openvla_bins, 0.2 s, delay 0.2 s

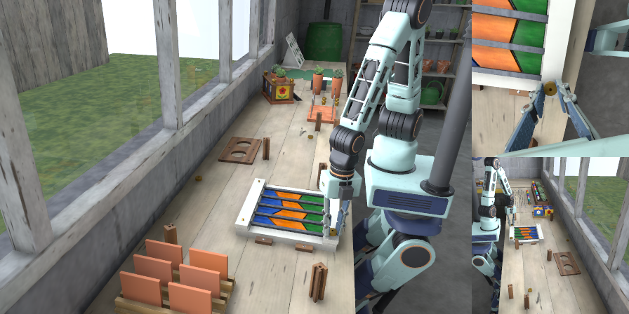R 281 208 1061, -1 90 44, 99 -5 14, 25. Base. Camera 708, 1 -90 -43

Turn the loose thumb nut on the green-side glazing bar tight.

128 128 128 127 194 159 33 128 128 128
